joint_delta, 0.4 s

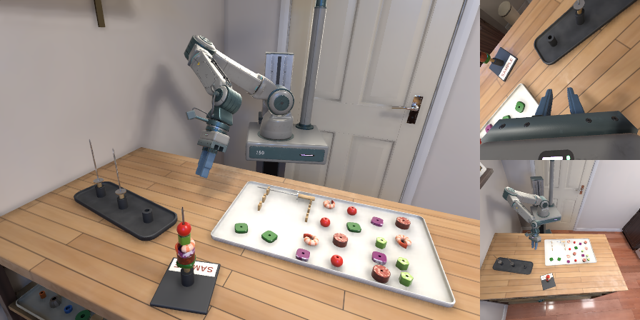R joints 80 59 81 118 -98 57 -74, 558 -239 96, 45 -26 -85, -81 -53 -27, 29. Torso joints 546. Camera 1259 -88 471, -90 -5 -42, -7 100 3

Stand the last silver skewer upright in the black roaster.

R460517538477661550576500
